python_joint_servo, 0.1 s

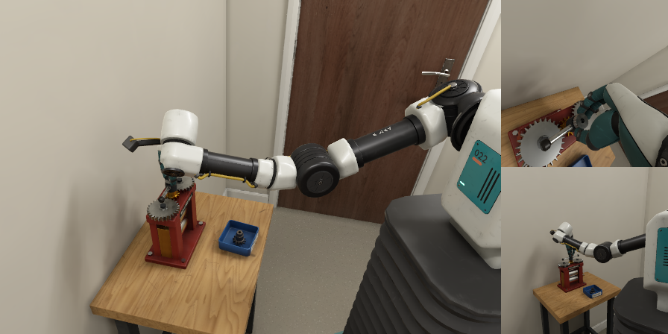R joints 62 0 46 -36 -94 69, 653 -328 246, 0 -1 -100, 24 -97 1, 21, tips 13 27 124, 24 63 125, 6 62 125, -10 42 56, -22 42 51. Torso joints 344. Base. Camera 580 413 789, -15 -81 -57, -99 16 4
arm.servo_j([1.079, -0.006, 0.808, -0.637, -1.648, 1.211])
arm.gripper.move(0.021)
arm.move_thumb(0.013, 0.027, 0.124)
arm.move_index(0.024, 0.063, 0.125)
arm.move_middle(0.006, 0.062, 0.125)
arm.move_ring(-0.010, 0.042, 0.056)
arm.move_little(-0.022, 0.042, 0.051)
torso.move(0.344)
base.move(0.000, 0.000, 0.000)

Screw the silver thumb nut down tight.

arm.servo_j([1.086, -0.005, 0.795, -0.634, -1.645, 1.208])
arm.gripper.move(0.006)
arm.move_thumb(0.019, 0.041, 0.120)
arm.move_index(0.023, 0.057, 0.123)
arm.move_middle(0.006, 0.061, 0.124)
arm.move_little(-0.021, 0.042, 0.051)
